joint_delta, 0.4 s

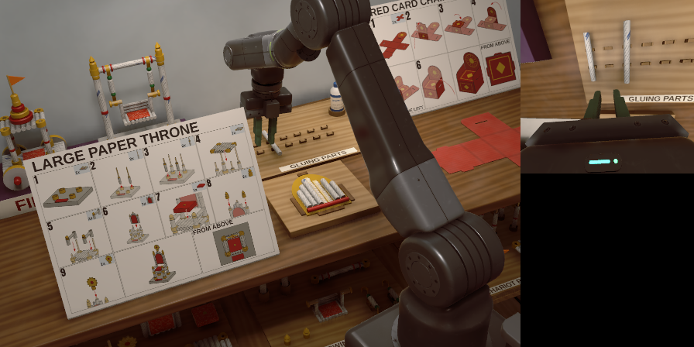R joints -1 50 61 7 68 9, 680 -23 855, 1 12 -99, -17 -98 -12, 22. Torso joints 370. Base. Camera -441 573 1628, 73 -38 -56, -50 -86 -8

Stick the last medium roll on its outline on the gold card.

R509615278542595497500 B500500500
